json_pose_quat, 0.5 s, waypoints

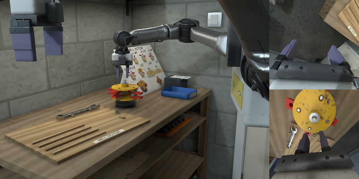R 549 -405 167, 0 0 -100, -98 -20 0, 32. L 516 346 352, 0 0 -100, 0 -100 0, 94. Base. Camera 214 846 404, 21 -95 -23, -98 -21 -1
{"right": {"position": [0.549, -0.405, 0.167], "rotation": [0.002, -0.774, 0.633, -0.001], "gripper": 0.032}, "left": {"position": [0.516, 0.346, 0.352], "rotation": [0.000, 1.000, 0.000, 0.000], "gripper": 0.094}, "base": [0.000, 0.000, 0.000]}

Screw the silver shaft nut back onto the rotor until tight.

{"right": {"position": [0.547, -0.306, 0.112], "rotation": [0.001, -0.769, 0.639, -0.001], "gripper": 0.033}, "left": {"position": [0.516, 0.347, 0.352]}}
